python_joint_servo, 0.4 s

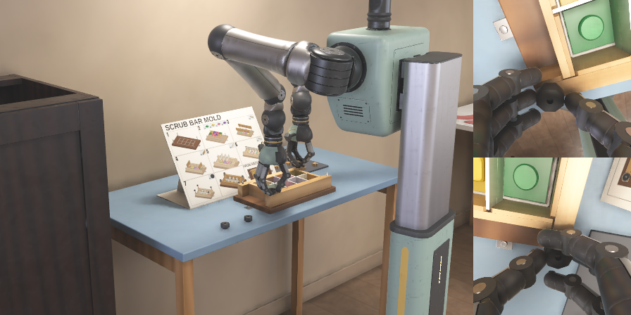R joints 79 52 -99 104 -75 -12 136, 479 -290 920, 1 -2 -100, 100 9 1, 21, tips 0 -14 144, 23 -3 140, 0 25 148, -23 -2 140. L joints 102 1 -129 109 -51 0 -109, 395 7 920, -1 2 -100, -54 -84 -1, 25, tips 0 21 144, 23 -18 146, 0 -22 147, -23 -17 147. Torso joints 846. Base. Camera -780 1721 1638, 59 -76 -28, -79 -61 -1
right.servo_j([1.387, 0.913, -1.737, 1.815, -1.301, -0.203, 2.372])
right.gripper.move(0.021)
right.move_thumb(0.000, -0.014, 0.144)
right.move_index(0.023, -0.003, 0.140)
right.move_middle(0.000, 0.025, 0.148)
right.move_ring(-0.023, -0.002, 0.140)
left.servo_j([1.774, 0.023, -2.248, 1.903, -0.888, -0.001, -1.904])
left.gripper.move(0.025)
left.move_thumb(0.000, 0.021, 0.144)
left.move_index(0.023, -0.018, 0.146)
left.move_middle(0.000, -0.022, 0.147)
left.move_ring(-0.023, -0.017, 0.147)
torso.move(0.846)
base.move(0.000, 0.000, 0.000)

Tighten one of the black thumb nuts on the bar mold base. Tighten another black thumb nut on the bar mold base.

right.servo_j([1.389, 0.906, -1.735, 1.806, -1.302, -0.201, 2.378])
right.gripper.move(0.006)
right.move_thumb(0.000, 0.009, 0.132)
right.move_middle(0.000, -0.005, 0.136)
left.servo_j([1.779, 0.021, -2.255, 1.907, -0.877, -0.005, -1.957])
left.gripper.move(0.020)
left.move_thumb(0.000, 0.015, 0.144)
left.move_index(0.023, -0.012, 0.146)
left.move_middle(0.000, -0.023, 0.146)
left.move_ring(-0.023, -0.010, 0.147)
